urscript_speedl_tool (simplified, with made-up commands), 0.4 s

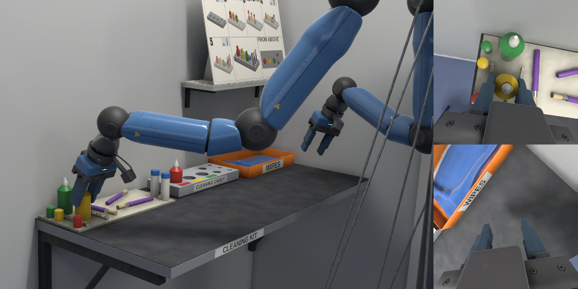R 328 420 1986, -33 91 26, 92 24 31, 50. L -301 458 1464, -36 89 27, 60 0 80, 36. Base. Camera 517, 1 21 98, 100 -5 0

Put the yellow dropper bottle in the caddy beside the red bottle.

right: speedl(in_tool([0.000, 0.000, 0.000, 0.00, 0.00, 0.00]), a=5)
right: rq_move(120)
left: speedl(in_tool([0.041, 0.018, -0.089, 0.00, 0.00, 0.00]), a=5)
left: rq_move(183)
set_base([0.000, 0.000, 0.000])
